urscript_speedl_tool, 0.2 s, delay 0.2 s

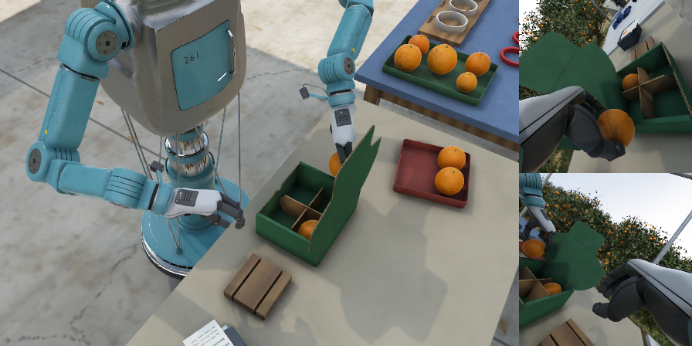R -55 808 572, 57 82 1, 80 -56 -22, 20, tips 15 30 124, 24 64 125, 6 64 125. L 213 867 802, 19 98 -10, -4 11 99, 42, tips 15 -7 124, 15 -84 126, 6 -44 63. Base. Camera 1812, 0 75 66, 100 -1 0

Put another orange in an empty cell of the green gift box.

speedl(in_tool([0.000, 0.000, 0.000, 0.00, 0.00, 0.00]), a=5) # right
rq_move(203) # right
set_thumb([0.000, 0.000, 0.000]) # right
set_index([0.000, 0.000, 0.000]) # right
set_middle([0.000, 0.000, 0.000]) # right
speedl(in_tool([0.048, -0.093, -0.004, 0.00, 0.04, -0.01]), a=5) # left
rq_move(183) # left
set_thumb([0.000, 0.000, 0.000]) # left
set_index([0.000, 0.000, 0.000]) # left
set_middle([0.000, 0.000, 0.000]) # left
set_base([0.000, 0.000, 0.00])
